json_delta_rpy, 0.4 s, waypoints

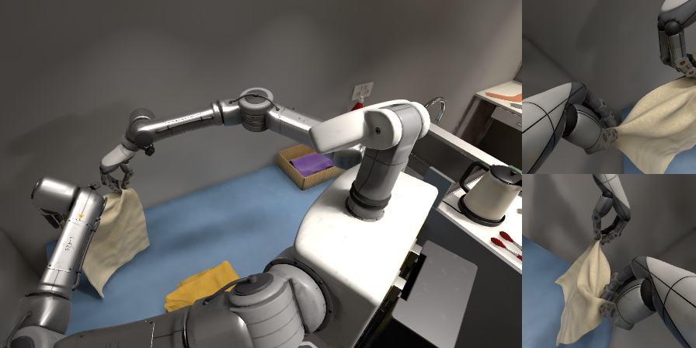R 766 114 364, 0 0 -100, 41 91 0, 1, tips 18 46 131, 26 63 135, 7 62 134, -11 59 131. L 750 298 367, 5 0 -100, -100 -2 -5, 0, tips 18 -47 132, 24 -64 136, 7 -63 135, -11 -57 132. Base. Camera -17 428 1081, 44 -61 -66, -78 -62 5

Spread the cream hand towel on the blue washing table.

{"right": {"position": {"x": 1.3, "y": 5.5, "z": 50.0}, "rotation": {"roll": -0.1, "pitch": 0.1, "yaw": 0.1}, "grip": 0.00, "thumb": {"thumb_x": 1.1, "thumb_y": 17.1, "thumb_z": -7.4}, "index": {"index_x": -2.8, "index_y": -14.5, "index_z": -5.8}, "middle": {"middle_x": -0.3, "middle_y": -6.6, "middle_z": -2.9}, "ring": {"ring_x": 0.0, "ring_y": 0.0, "ring_z": 0.3}}, "left": {"position": {"x": -9.1, "y": 5.2, "z": 50.0}, "rotation": {"roll": 0.1, "pitch": 0.5, "yaw": 4.6}, "thumb": {"thumb_x": 1.1, "thumb_y": -18.3, "thumb_z": -8.2}, "index": {"index_x": -2.4, "index_y": 17.5, "index_z": -7.0}, "middle": {"middle_x": -1.0, "middle_y": 7.4, "middle_z": -3.1}}}
